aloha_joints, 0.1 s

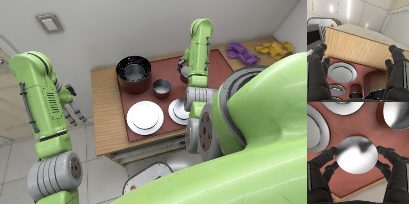R joints 36 15 42 58 113 156 39, 477 -492 152, -2 0 -100, 79 61 -1, 81, tips 19 -51 146, 18 46 146, -18 45 146, -18 -51 147. L joints -10 -6 82 42 105 164 -65, 515 121 219, 0 0 -100, 100 0 0, 126, tips 18 74 147, 18 -74 147, -18 -74 147, -18 74 147. Torso joints 796. Base. Head -30 60. Camera 92 -35 776, 43 -25 -87, -50 -87 0
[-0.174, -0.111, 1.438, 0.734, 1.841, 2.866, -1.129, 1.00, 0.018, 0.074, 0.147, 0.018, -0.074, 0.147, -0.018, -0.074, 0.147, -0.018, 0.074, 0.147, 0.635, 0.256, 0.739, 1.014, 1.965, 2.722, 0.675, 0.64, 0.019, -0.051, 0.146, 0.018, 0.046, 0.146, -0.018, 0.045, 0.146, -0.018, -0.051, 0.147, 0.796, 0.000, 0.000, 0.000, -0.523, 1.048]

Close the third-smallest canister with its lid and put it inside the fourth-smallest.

[-0.174, -0.113, 1.437, 0.737, 1.842, 2.865, -1.129, 1.00, 0.018, 0.074, 0.147, 0.018, -0.074, 0.147, -0.018, -0.074, 0.147, -0.018, 0.074, 0.147, 0.530, 0.147, 0.858, 1.035, 1.880, 2.828, 0.688, 0.52, 0.018, -0.025, 0.144, 0.019, 0.007, 0.138, -0.017, 0.007, 0.137, -0.017, -0.010, 0.140, 0.797, 0.000, 0.000, 0.000, -0.523, 1.048]
